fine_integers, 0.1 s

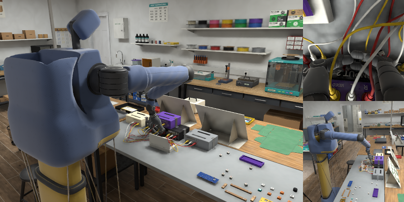R 814 13 33, 33 -7 -94, 12 99 -4, 0, tips 0 -12 158, 15 3 160, -15 3 156. Base. Camera -710 -1027 890, 77 56 -30, 59 -81 -1
81350,1325,3322,1546,27971,-789,0,0,-1173,15828,1517,326,15994,-1517,268,15551,0,0,0

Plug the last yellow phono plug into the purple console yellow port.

81872,1475,3298,1488,27976,-756,0,0,527,14728,1517,-974,15094,-1517,-532,15251,9,1,0
